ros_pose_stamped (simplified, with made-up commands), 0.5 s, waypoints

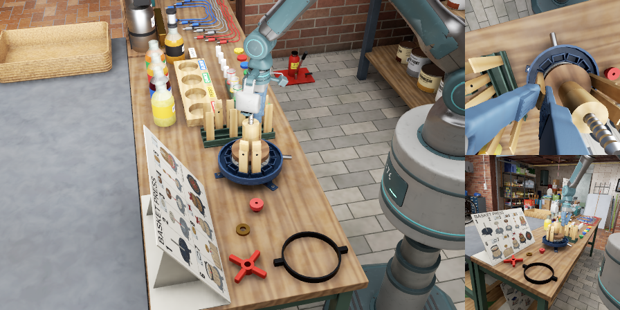R 521 -248 169, 2 3 -100, 40 92 4, 6. Camera 700 940 1034, -7 -76 -65, -100 9 -1
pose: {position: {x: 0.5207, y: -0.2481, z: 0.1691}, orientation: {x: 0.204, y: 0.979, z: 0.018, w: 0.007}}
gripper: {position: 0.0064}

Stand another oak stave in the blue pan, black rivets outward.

pose: {position: {x: 0.5211, y: -0.2483, z: 0.1580}, orientation: {x: 0.204, y: 0.979, z: 0.014, w: 0.007}}
gripper: {position: 0.0000}
